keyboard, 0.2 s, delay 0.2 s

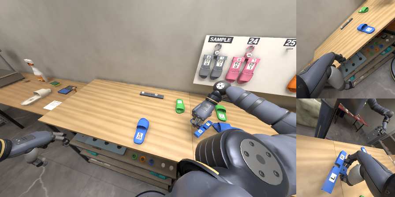R 284 465 330, 0 100 0, -81 0 -58, 24, tips 14 26 124, 23 65 125, 6 65 125, -10 42 56, -22 42 51. L -362 409 159, 0 100 0, -38 0 -92, 61, tips 15 -9 124, 24 -84 125, 6 -85 125, -10 -40 66, -22 -39 60. Base. Head -38 40. Camera 542, 0 64 77, 100 0 0

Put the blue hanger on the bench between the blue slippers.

R> a1 r1 x15 L> x1 B 0 0 -1.3
